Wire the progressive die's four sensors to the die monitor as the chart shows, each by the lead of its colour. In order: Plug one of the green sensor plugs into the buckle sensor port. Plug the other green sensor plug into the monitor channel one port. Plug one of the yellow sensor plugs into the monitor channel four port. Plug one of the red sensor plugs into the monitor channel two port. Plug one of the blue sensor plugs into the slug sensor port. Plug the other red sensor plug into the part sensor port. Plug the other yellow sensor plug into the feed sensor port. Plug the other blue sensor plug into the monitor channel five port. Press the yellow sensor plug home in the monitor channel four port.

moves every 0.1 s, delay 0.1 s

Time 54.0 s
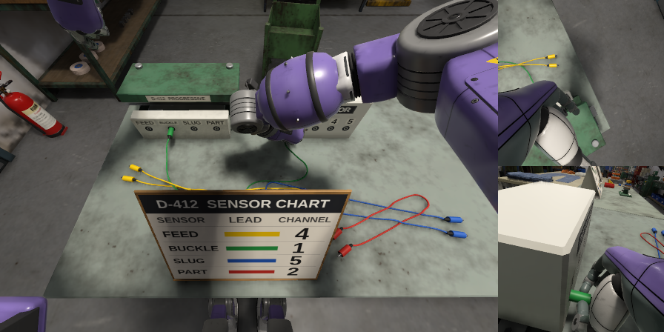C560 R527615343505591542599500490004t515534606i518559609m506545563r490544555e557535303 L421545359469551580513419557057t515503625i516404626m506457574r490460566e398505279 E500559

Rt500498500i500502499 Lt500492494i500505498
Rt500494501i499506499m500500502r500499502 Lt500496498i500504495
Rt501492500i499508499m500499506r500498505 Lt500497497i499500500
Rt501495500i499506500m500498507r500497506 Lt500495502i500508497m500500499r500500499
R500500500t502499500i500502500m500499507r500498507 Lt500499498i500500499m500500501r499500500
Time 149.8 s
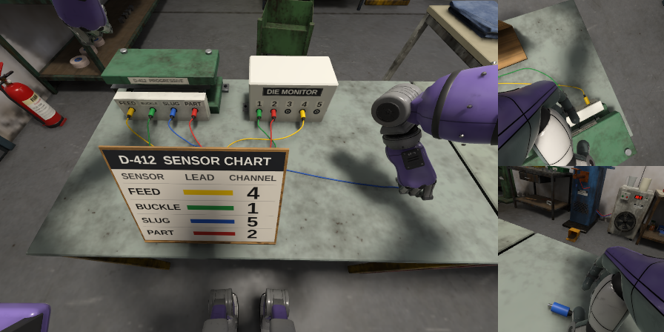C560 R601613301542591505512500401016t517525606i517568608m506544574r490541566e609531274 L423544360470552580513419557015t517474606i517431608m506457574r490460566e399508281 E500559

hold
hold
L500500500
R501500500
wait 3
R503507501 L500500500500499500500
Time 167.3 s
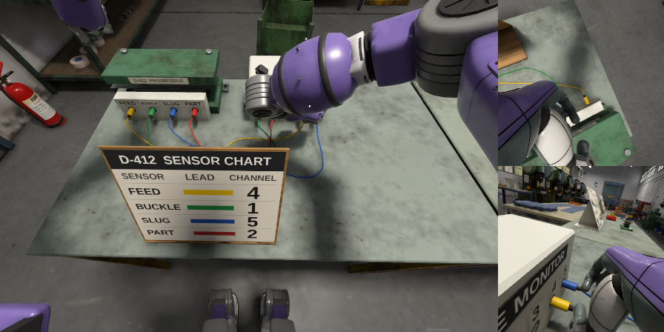C560 R541606353520589542598479498010t518529606i518565608m506543574r490540566e559529303 L423544360470552580513419557015t517474606i517431608m506457574r490460566e399508281 E500559

hold
R501505507
R501510514e497514500
R502513513e500519499
R503512509500500501500e500515499
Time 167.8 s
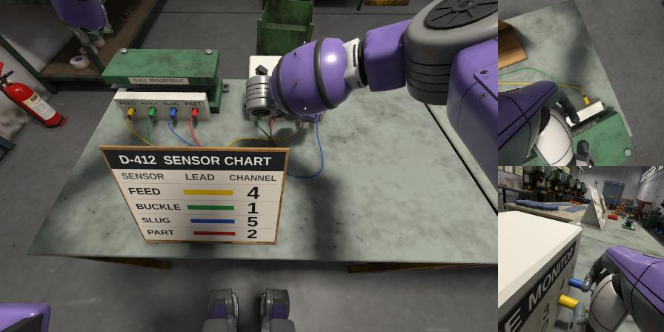C560 R541609357520589542598479498010t518529606i518565608m506543574r490540566e558532303 L423544360470552580513419557015t517474606i517431608m506457574r490460566e399508281 E500559

R503511507
R502509505500500500500
R501506502
hold
hold
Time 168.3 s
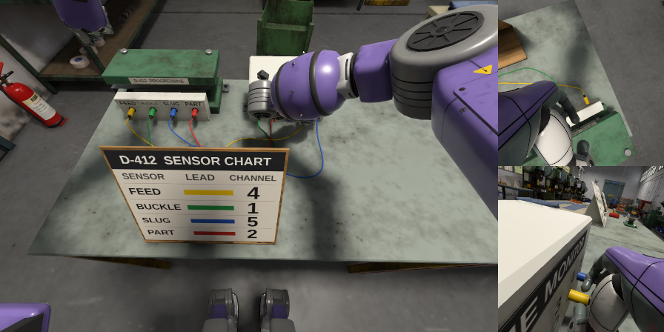C560 R542614360520589541598479498010t518529606i518565608m506543574r490540566e557537303 L423545360470552580513419557015t517474606i517431608m506457574r490460566e399508281 E500559

Rt500503500i500497500
Rt500505500i500495500
Ri500495500
Ri501495500
Ri501495500
Rt500501500i500500499
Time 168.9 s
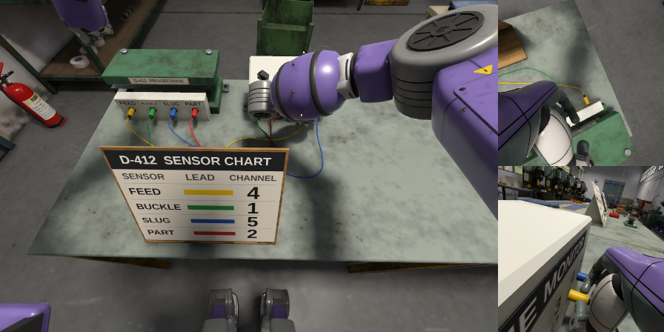C560 R543614360520589542598479498003t518534606i518560608m506543574r490540566e557537303 L423545360470552580513419557015t517474606i517431608m506457574r490460566e399508281 E500559

Rt500501498i500496497
Rt501509494i502489493m500500498r500500498
Rt502515490i504483489m500500497r500500497
Rt502518490i504482489m500500497
Rt502519489i504481488m500500497r500500497
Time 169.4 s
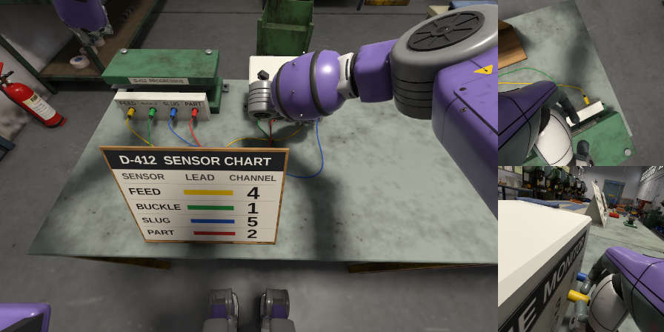C560 R543614360520589542598479498003t518534606i518559608m506543572r490540564e557537303 L423545360470552580513419557015t517474606i517431608m506457574r490460566e399508281 E500559

Rm500500497r500500497
Rm500500497
Rm500500497r500500497
hold
Rm500500497r500501497
R499500502
R499500503
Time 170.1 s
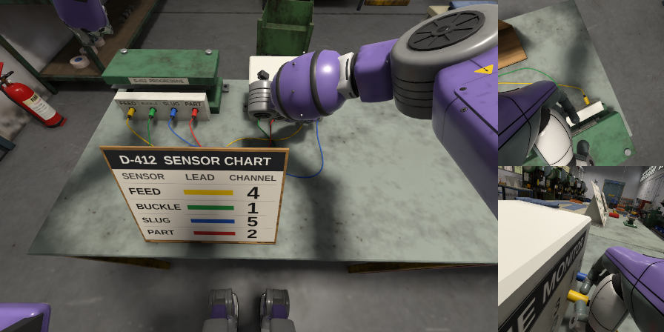C560 R543614360520589541598479498003t518534606i519559608m507543565r490541557e557537303 L423545360470552580513419557015t517474606i517431608m506457574r490460566e399508281 E500559

R499500504m500501498r500501499
R499500506e500505500
R499500507e502508499
R499501507m500501499r500501499e501507499
R499501508
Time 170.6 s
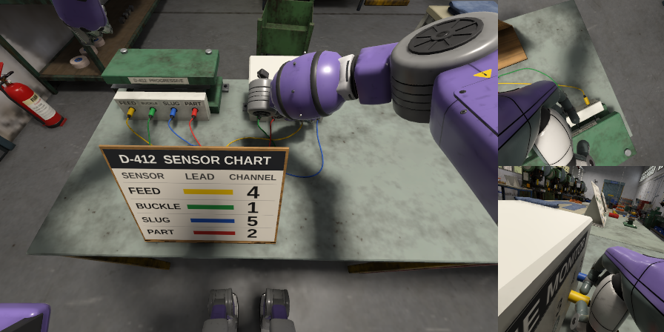C560 R542613361520589541598479498003t516534606i518559608m507544563r490542557e558539303 L423544360470551580513419557015t517474606i517431608m506457574r490460566e399508282 E500559

R499501507
hold
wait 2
R499499504
R499500503
R499500501
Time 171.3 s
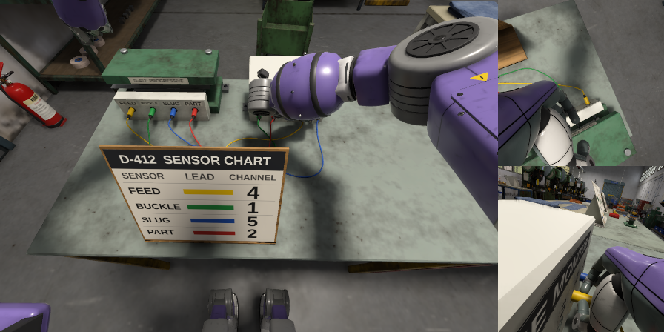C560 R543614361520589541598479498002t515535605i518559608m507545563r490543556e558539303 L423544360470551580513419557015t517474606i517431608m506457574r490460566e399508282 E500559

R500500500
R500500499
R500500498
hold
hold
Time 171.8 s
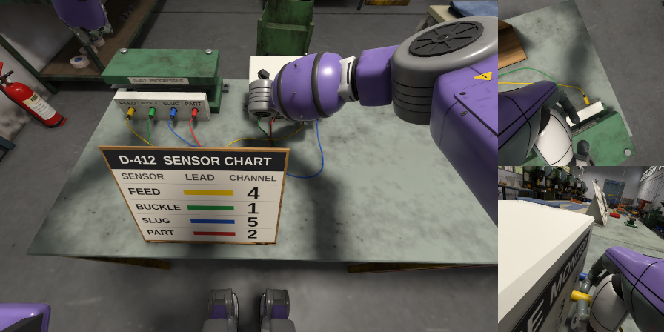C560 R543614361519589542598480498002t517535606i519559609m507545563r490543556e559539302 L423544360470552580513419557015t517474606i517431608m506457574r490460566e399508281 E500559

Rt503514493i503485491
Rt501505498i501494497
Rt500499500i500501500
hold
Rt500498500i500502500
Rt500497501i500503500
Rt500494501i500506499m500499502r500499502
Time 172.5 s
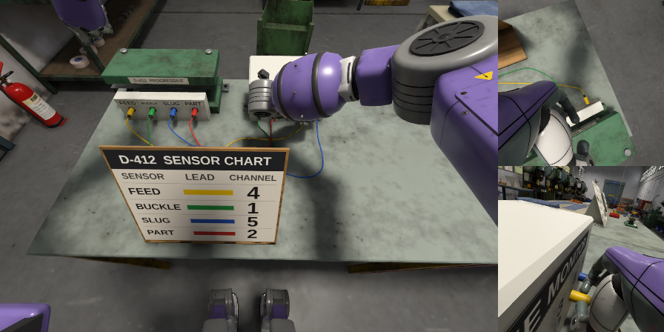C560 R543614360520589541598479498005t517533606i518561609m507545563r490543556e559539303 L423544360470552580513419557015t517474606i517431608m506457574r490460566e399508281 E500559

Ri499505499m500499505r500499505
Rt500498500m500499506r500499505
R500500500t501500500i499500500m500500506r500499505
R500498499m500500506r500499505
R498489495m500500505r500499505
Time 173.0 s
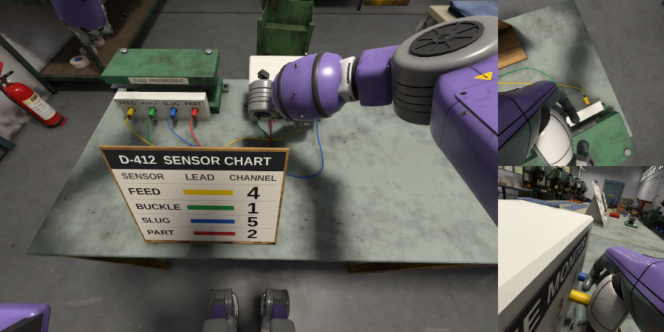C560 R543614360520589541598479498012t517528607i517566608m507544570r490541562e559539302 L423544360470552580513419557015t517474606i517431608m506457574r490460566e399508281 E500559

R496479490500501501500t500497500i500503500
R497475485501505504500m500500502
R501475483501510508500
R505481485501512511500
R507487486502514512500
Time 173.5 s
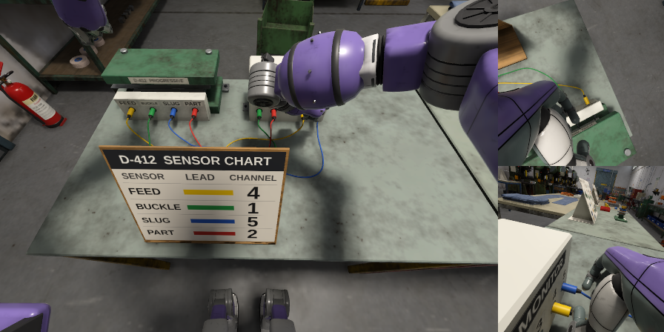C560 R542603354516590541599488488016t517526607i517568608m507544574r490541566e564533302 L423544360470552580513419557015t517474606i517431608m506457574r490460566e399508281 E500559

R507490487503514512500e518488495
R507490487503514511500e516486495
R507489487504515511500e518490494
R508490486505515511500
R509488487505514511500
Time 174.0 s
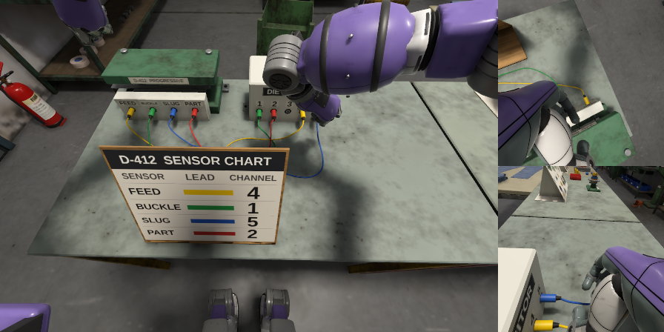C560 R546597346508589545592511462016t517526607i517568608m507544574r490541566e575527299 L423544360470552580513419557015t517474606i517431608m506457574r490460566e399508281 E500559

R510487488505514511500
R510485489506514510500
R511483491507514510500
R514480493507514510500
R516477494508515509500
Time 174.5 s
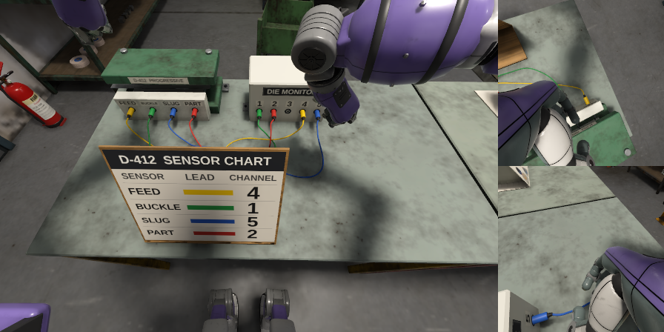C560 R551588340503584554575534443016t517526607i517568608m507544574r490541566e588525293 L423544360470552580513419557015t517474606i517431608m506457574r490460566e399508281 E500559

R517474494508515508500
R518471496509514508500
R520470498509514507500
R521469500509514507500
R521467503510514506500
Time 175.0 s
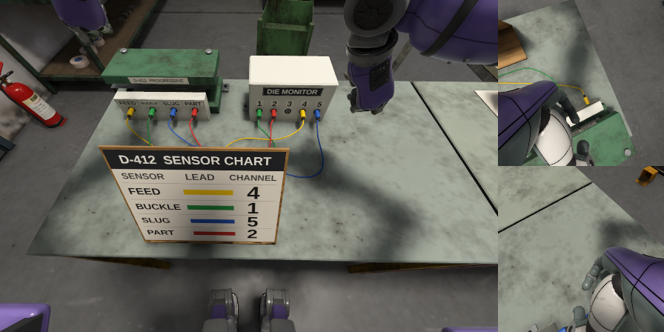C560 R562571339508574567549556433016t517526607i517568608m507544574r490541566e602519281 L423544360470552580513419557015t517474606i517431608m506457574r490460566e399508281 E500559

R522467506511515506500
R521469510511515505500e509489488
R520469515511515505500
R518471523511514504500
R519472531511514503500
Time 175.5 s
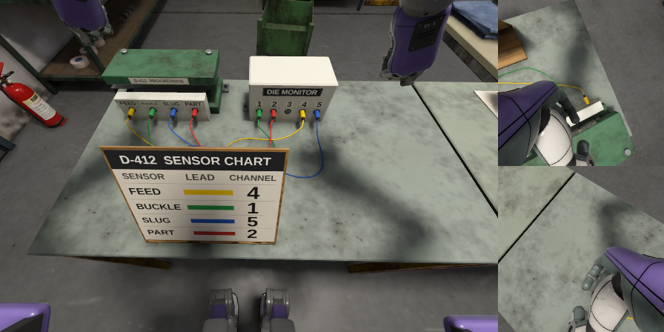C560 R573555345520562576526572435016t517526607i517568608m507544574r490541566e606516276 L423545360470552580513419557015t517474606i517431608m506457574r490460566e399508281 E500559

R516475532510512503500
R512480528509510502500
R507488517506506500500
hold
hold
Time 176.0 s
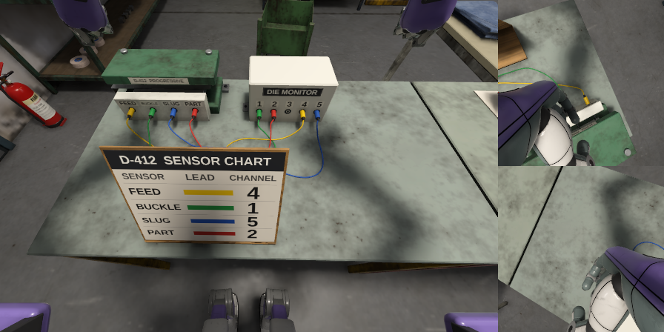C560 R580544358532551580512581443016t517526607i517568608m507544574r490541566e602513279 L423545360470552580513419557015t517474606i517431608m506457574r490460566e399508281 E500559

R500501500500500500500
hold
hold
hold
hold
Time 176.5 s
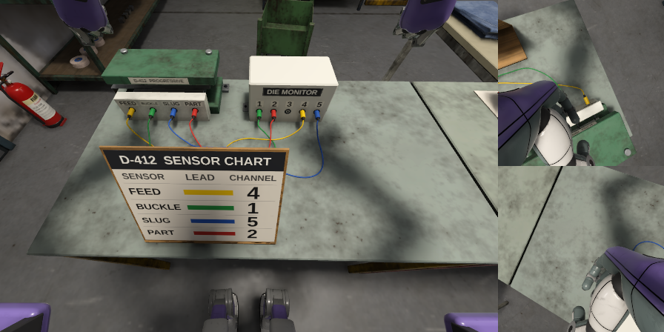C560 R580545358532551580512581443016t517526607i517568608m507544574r490541566e602513279 L423545360470552580513419557015t517474606i517431608m506457574r490460566e399508281 E500559

hold
hold
hold
hold
hold
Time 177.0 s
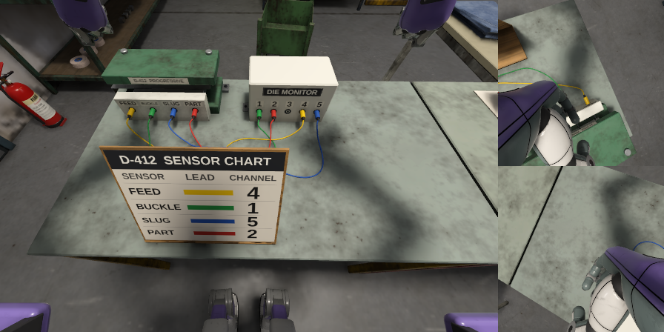C560 R580545358532551580512581443016t517526607i517568608m507544574r490541566e602513279 L423545360470552580513419557015t517474606i517431608m506457574r490460566e399508281 E500559

done
